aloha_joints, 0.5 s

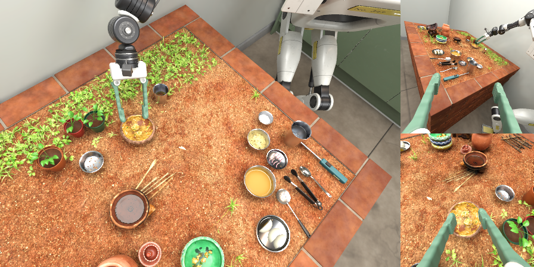R joints 31 120 -49 84 16 31 -83, 540 -792 92, 64 11 -76, 33 -93 14, 54. L joints 101 49 -37 110 -64 27 -102, 587 122 245, 4 -93 -37, -98 -10 15, 124. Torso joints 226. Camera 941 -657 811, -44 10 -89, -2 99 12
[1.764, 0.853, -0.647, 1.921, -1.112, 0.469, -1.776, 1.00, 0.533, 2.097, -0.859, 1.467, 0.277, 0.536, -1.455, 0.43, 0.226]

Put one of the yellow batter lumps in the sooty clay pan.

[1.765, 0.852, -0.648, 1.921, -1.113, 0.468, -1.776, 1.00, 0.438, 2.023, -0.776, 1.393, 0.282, 0.570, -1.519, 0.28, 0.226]
